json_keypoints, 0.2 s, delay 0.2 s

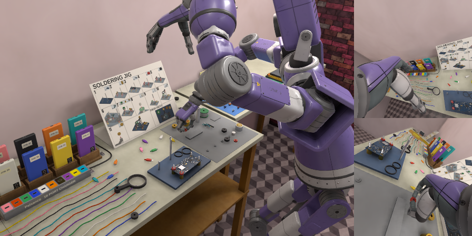R 461 -231 27, 1 0 -100, 71 71 1, 4, tips 18 33 106, 19 60 108, 7 45 63, -10 43 55. L 464 111 541, 0 0 -100, -100 0 0, 96, tips 15 12 123, 21 -106 124, 4 -106 125, -13 -107 122. Base. Camera 281 1041 877, 14 -84 -52, -98 -19 3
{"right": {"points": [459.6, -231.2, 147.3, 452.1, -239.1, 27.2, 469.1, -222.2, 27.4], "thumb": [17.8, 33.3, 106.1], "index": [18.9, 59.6, 107.8], "middle": [6.7, 44.8, 62.8], "ring": [-10.1, 42.8, 55.5]}, "left": {"points": [464.4, 111.2, 661.0, 406.5, 110.9, 541.0, 522.5, 110.7, 541.1], "thumb": [15.1, 12.0, 123.1], "index": [21.1, -105.7, 124.2], "middle": [4.0, -106.2, 125.3], "ring": [-12.5, -106.9, 121.5]}, "base": [0.0, 0.0, 0.000]}

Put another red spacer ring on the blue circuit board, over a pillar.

{"right": {"points": [433.1, -141.9, 169.8, 425.4, -147.1, 49.8, 442.1, -136.1, 49.9], "thumb": [18.7, 42.8, 101.3], "index": [20.3, 49.9, 102.7], "middle": [6.7, 45.0, 63.3], "ring": [-10.1, 42.0, 55.9]}, "left": {"points": [464.5, 111.0, 660.9, 406.7, 110.6, 540.9, 522.7, 110.5, 541.0]}}
